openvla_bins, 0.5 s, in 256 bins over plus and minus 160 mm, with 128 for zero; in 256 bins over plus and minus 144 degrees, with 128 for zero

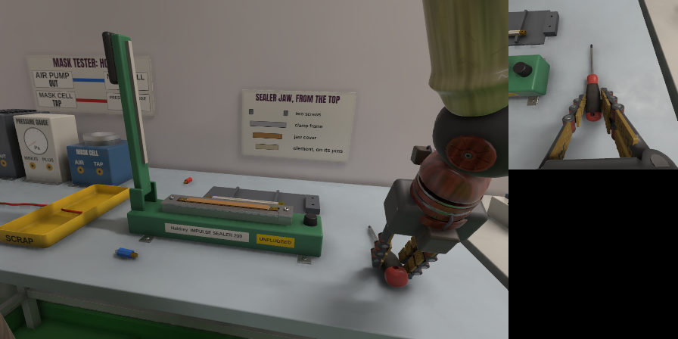R 229 148 451, 8 66 75, 98 8 -17, 32. Base. Camera 296, 3 -96 -29

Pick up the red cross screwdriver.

129 114 124 128 128 128 0 128 128 128
